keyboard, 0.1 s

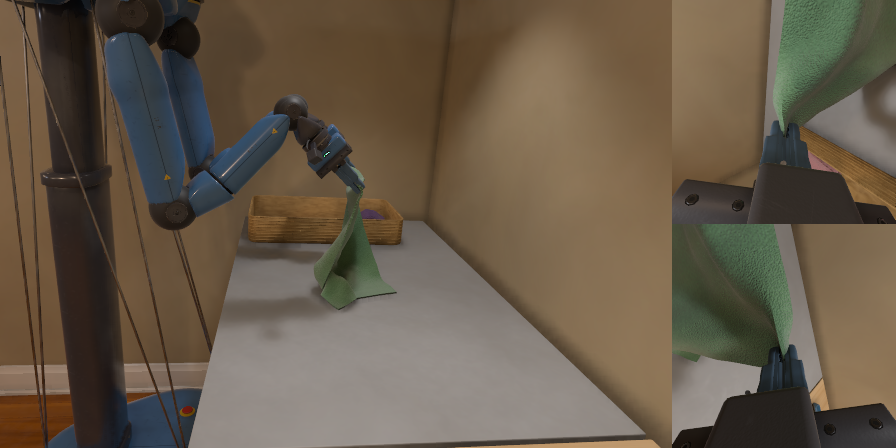R 64 217 1057, 71 70 7, 70 -71 0, 4. L 51 217 1305, 72 69 7, -69 72 0, 4. Base. Camera 1306, 2 28 96, 100 -6 0

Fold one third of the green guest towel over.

R> d13 r20 s3 q1 l3 x2 L> d3 r20 q1 l3 x3
